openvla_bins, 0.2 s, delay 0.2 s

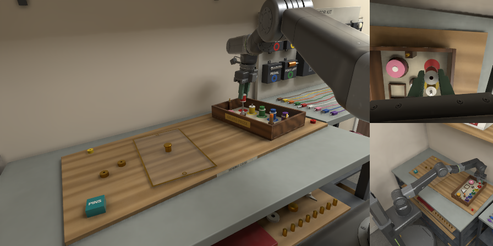R 276 -130 1005, 0 88 48, 78 -29 55, 26. Base. Camera 381, -9 -92 -38

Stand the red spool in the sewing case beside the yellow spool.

129 142 134 128 128 128 51 128 128 128
